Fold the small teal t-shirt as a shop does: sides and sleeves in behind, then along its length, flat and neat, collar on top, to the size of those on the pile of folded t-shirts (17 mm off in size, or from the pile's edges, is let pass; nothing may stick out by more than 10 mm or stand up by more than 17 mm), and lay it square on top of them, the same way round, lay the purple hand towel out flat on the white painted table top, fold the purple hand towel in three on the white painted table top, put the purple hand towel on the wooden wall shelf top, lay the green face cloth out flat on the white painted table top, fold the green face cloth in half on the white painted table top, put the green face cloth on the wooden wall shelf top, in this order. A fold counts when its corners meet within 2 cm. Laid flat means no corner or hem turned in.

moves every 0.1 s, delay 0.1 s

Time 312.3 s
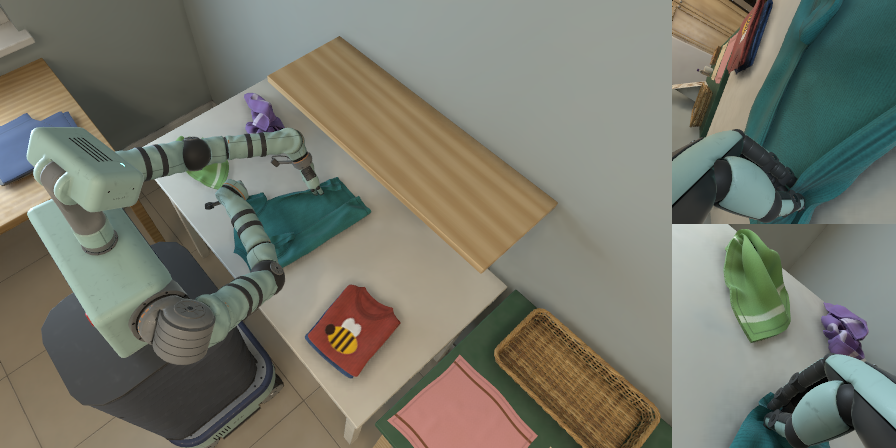C559 R421817455500600500496500600000t515535603i518547605m505543604e454769365 L483815465521596519451493587000t513468606i518455606m504457606e399752451

Lt501487496i499509497m500505497
Lt502471488i497518491m501511494
Lt504459478i496526485m502515491
Lt505456475i495528483m502515491
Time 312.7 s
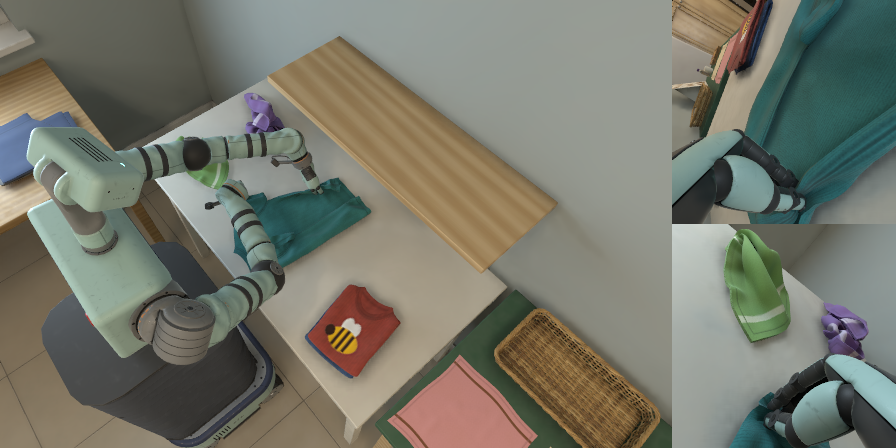C559 R421817455500600500496500600000t515535603i518547605m505543604e454769365 L483815465521596519451493587000t513467606i519457606m503461605e399752452

Lt505458476
hold
hold
hold
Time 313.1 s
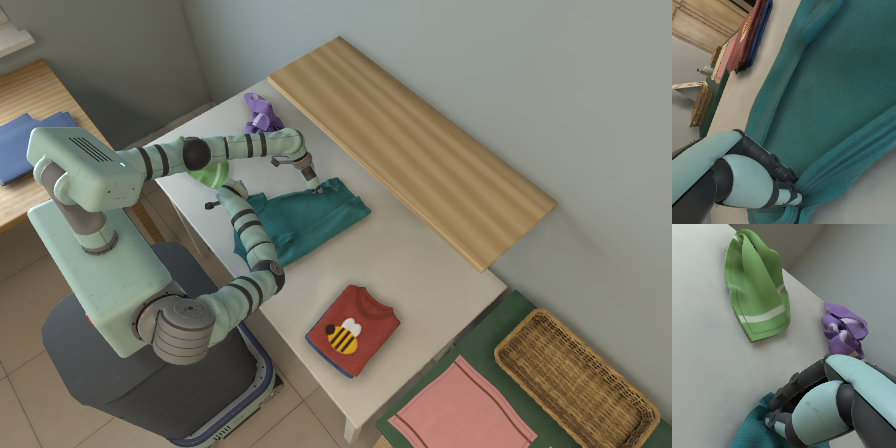C559 R421817455500600500496500600000t515535603i518547605m505543604e454769365 L483815465521596519451493587000t513464605i519457606m503462605e399752452

hold
hold
L498498500
hold
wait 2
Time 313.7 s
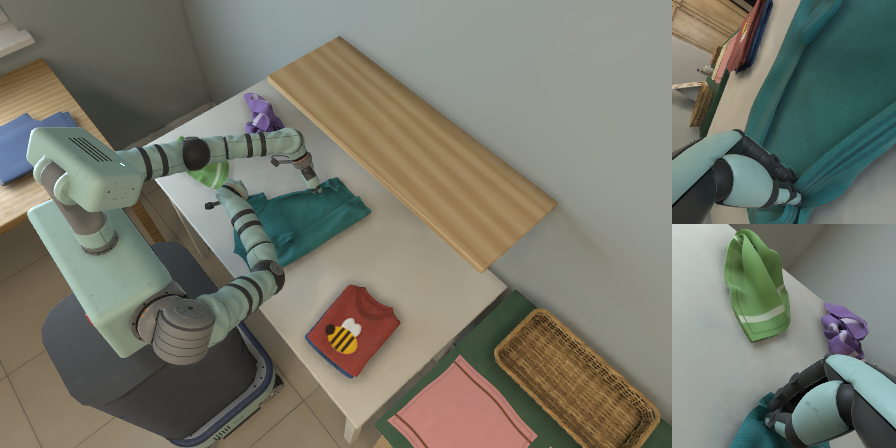C559 R421817455500600500496500600000t515535603i518547605m505543604e454769365 L482815465521596519451493587000t513463605i519457606m503462605e399752452

hold
hold
hold
hold
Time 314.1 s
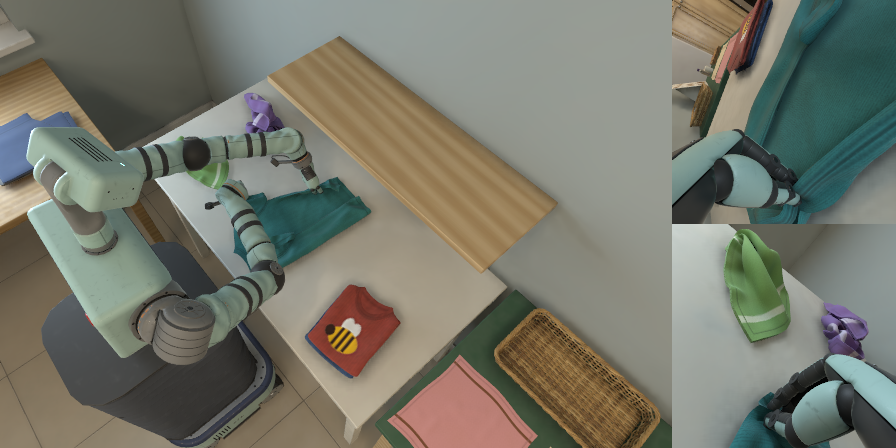C559 R421817455500600500496500600000t515535603i518547605m505543604e454769365 L482815465521596519451493587000t511463605i519458606m503459607e399752452

Li494527484
hold
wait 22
R500497497499499500500 L499497498500500499500
R502490495499498500500 L499495498
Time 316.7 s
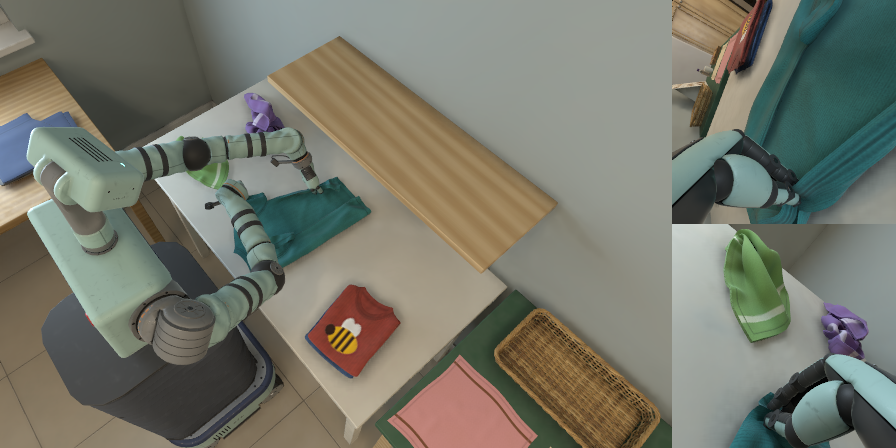C559 R421816455500600500495500600000t515535603i518547605m505543604e455769365 L483815465522596519451494587000t511462605i519458606m503458607e399752452

R504482492500496500500 L499494499
R506476488500493500500 L500493498499499499500
R509474484500490500500 L500492497499497498500
R512475481500488500500 L499493497500497498500
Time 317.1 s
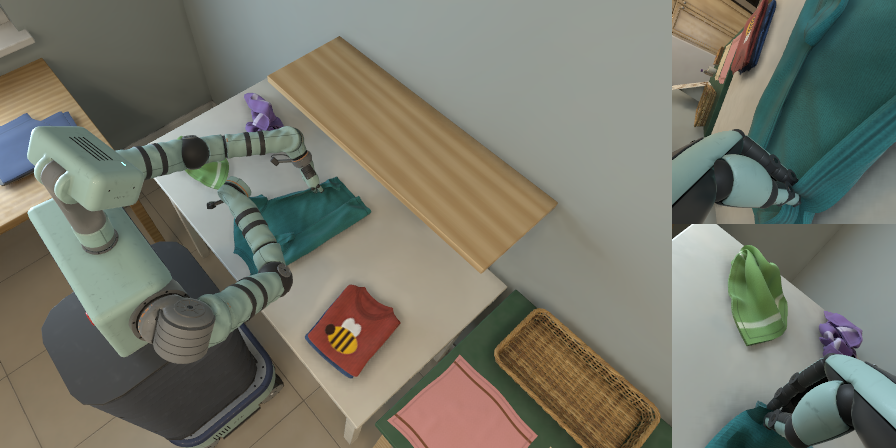C559 R424807451500600500485500599000t515535603i518547605m505543604e462767362 L483813465523595519449495586000t511462605i519458606m503458607e397753454

R514479479499487500500 L499495497500497498500
R515483477499485500500 L500496497500496498500
R515486476500483500500 L500496496500496498500
R515488475500482501500 L500496496500496499500
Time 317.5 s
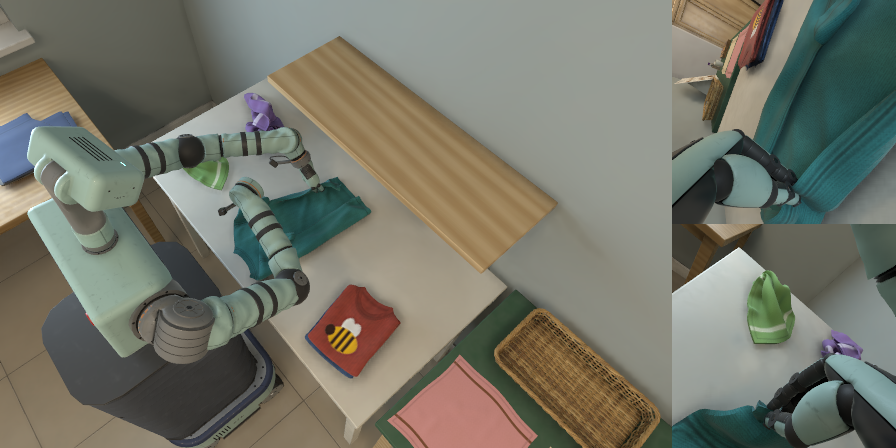C559 R430800441501600500464500593000t515535603i518547605m505543604e473763355 L483811464525595520445497583000t511462605i519458606m503458607e393755456

R516491475499481501500 L500497497499496499500
R516494476499480500500 L501497497499496498500
R514500478499481500500 L501498497499496498500
R514505480499481500500 L501499496499496499500
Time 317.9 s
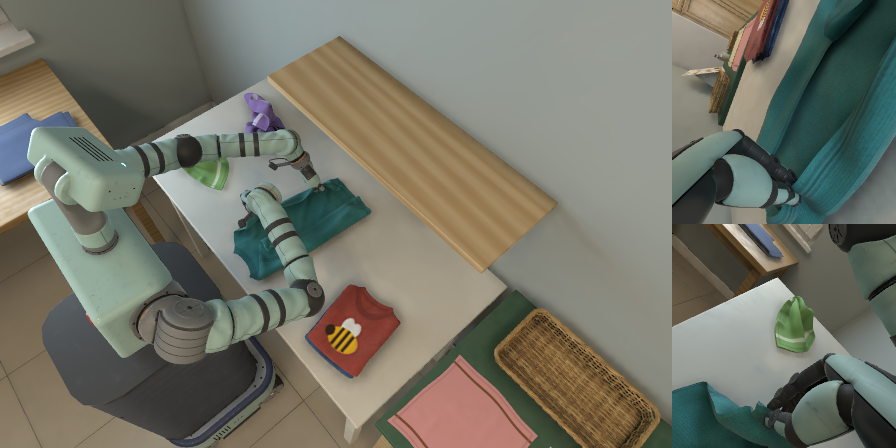C559 R437798431500600500439500579000t515535603i518547605m505543604e480760347 L484811463525595520439499580000t511462605i519458606m503458607e391756457

R513510480500481500500 L501500496499496499500
R512513481500481501500 L501501496499496499500
R512515482499481501500 L501501497499496499500
R511515484499483500500 L501501497499496499500
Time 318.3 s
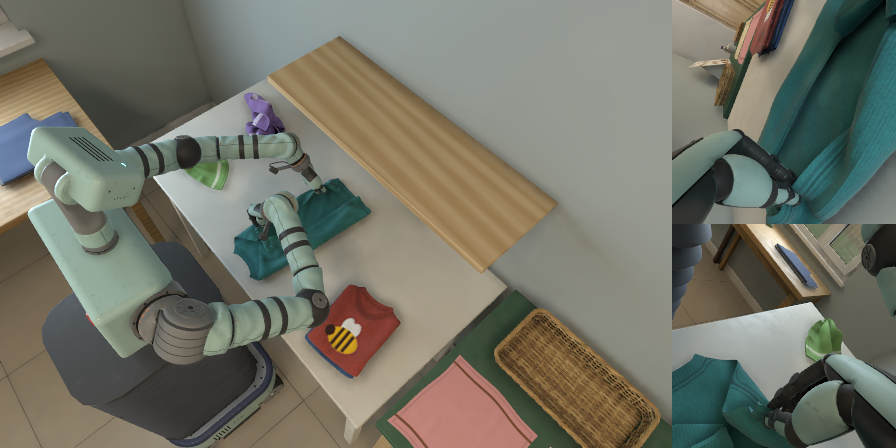C559 R443804423500600500419500558000t516535603i518547605m505543604e482761342 L485812462525595521435501576000t511462605i519458606m503458607e391757457

R508513487500487500500 L500501497499497499500
R505509491500490500500 L500501498500498499500
R502504495
hold
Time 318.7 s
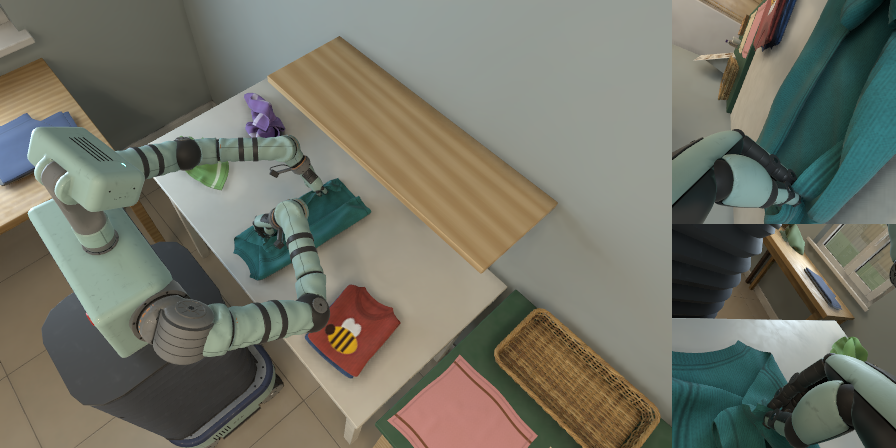C559 R446809419500600500411500545000t516535603i518547605m505543604e482762340 L486813461525594521432502574000t511462605i519458606m503458607e391758456

hold
hold
hold
hold
R499499500
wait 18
R501500497500498500500 L500498497500499500500
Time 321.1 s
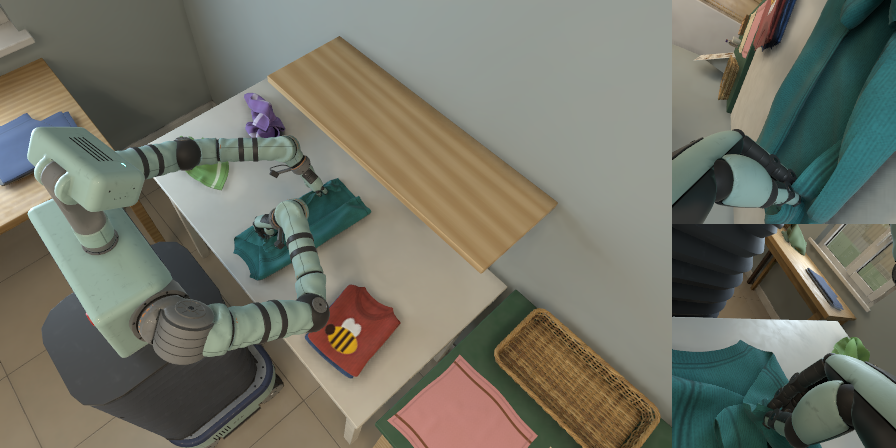C559 R446809419500600500411500545000t516535603i518547605m505543604e482762340 L486813461525594521432502574000t511462605i519458606m503458607e391758456

R503501494500496499500 L501499496499498500500e503497499
R505503492500495499500 L502499495499498500500e505497498
R507504490500495500500 L503499495500498500500e506499495
R506504491500496500500 L503500495e506500494
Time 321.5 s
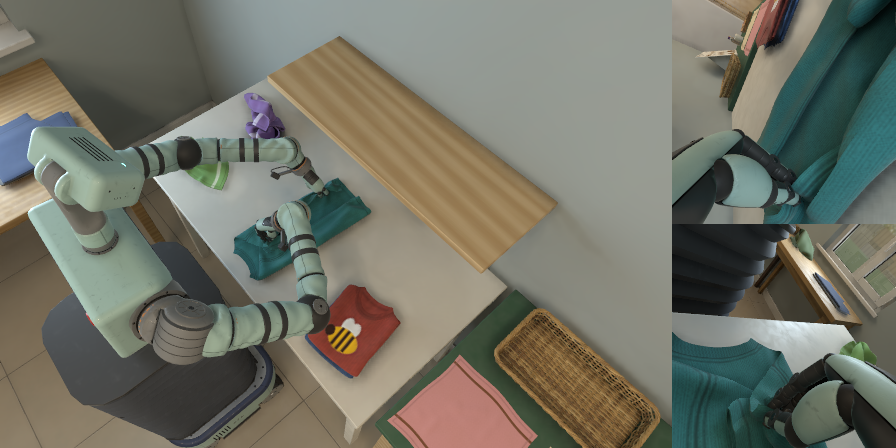C559 R448811416500600500408500539000t516535603i518547605m505543604e483762338 L487813460525595521430502572000t511462605i519458606m503458607e392757456

R503503493500497500500 L502500496e505499495
R501501496 L500500498
hold
hold
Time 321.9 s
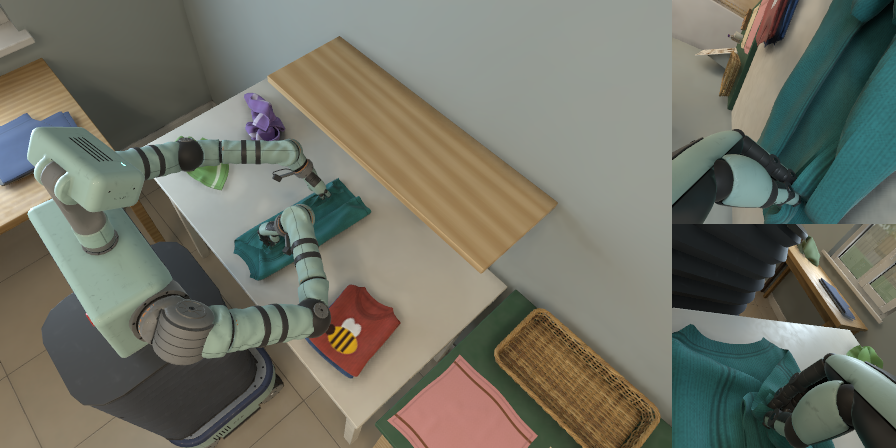C559 R449812414500600500407500537000t516535603i518547605m505543604e483763337 L488814459525595521430502571000t511462605i519458606m503458607e393757455

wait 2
R499499499t501528484i498479489m499493496 Lt506466481i495524486m502514491
R499500499t499512494i499491495m499502499 Lt504485492i498508496m501502496
R499501500t497493500i499505499m499511501 Lt502508499i499492499m501490498
Rt497486501i500510500m499515501 Lt502516500i500485500m501485499
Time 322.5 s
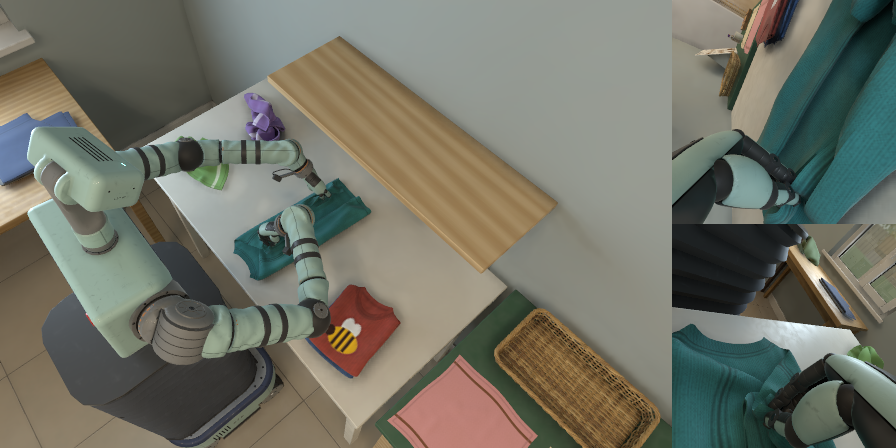C559 R449812414500600500407500537000t515535603i518548605m504546603e483763337 L488814459524595521430502571000t511463604i519456606m503455606e393757455

Rt497483502i500511501m499514502 Lt502519500i499484499m501485499
R500499499t499488501i500508501m499507501 Lt501515500i498488500m500491500
Rt500496501i500503501m500502501 Lt500506500i499496500m500497500
Lt500501500i500501500
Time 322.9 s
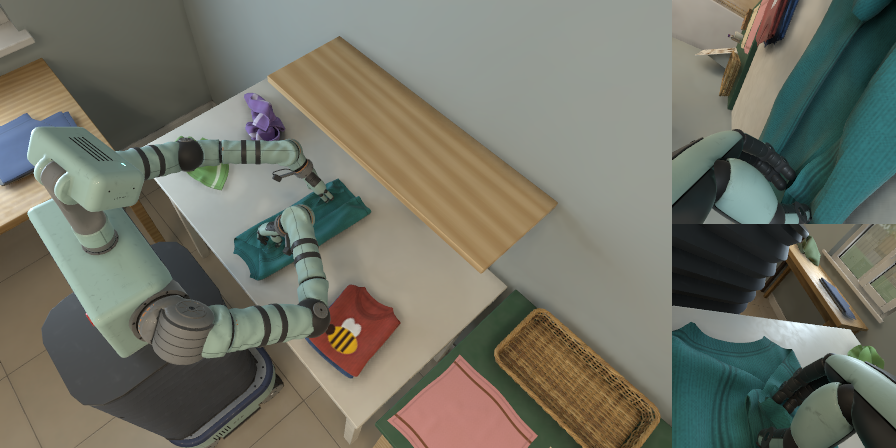C559 R449813414500600500407500537026t512520604i518558605m503558605e483763337 L488814459525595521430502571027t513480604i517440605m504441605e393757455

Rt500501500i500499500 Lt500499500m500501500
hold
hold
R504499496 L503497495
R511498492500502500500 L507496491
